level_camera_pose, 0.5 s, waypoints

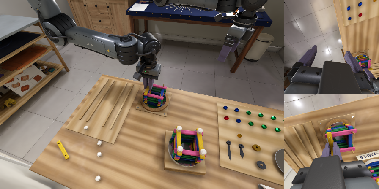R 14 451 438, 0 100 0, 95 0 -32, 13. L 364 336 515, 0 100 0, -71 0 -70, 94. Base. Camera 556, -3 76 65, 100 3 0
R504613359500600500595500468013 L591584379500600500429500430094 B500500500

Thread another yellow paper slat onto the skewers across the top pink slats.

R504614360500600500595500467028
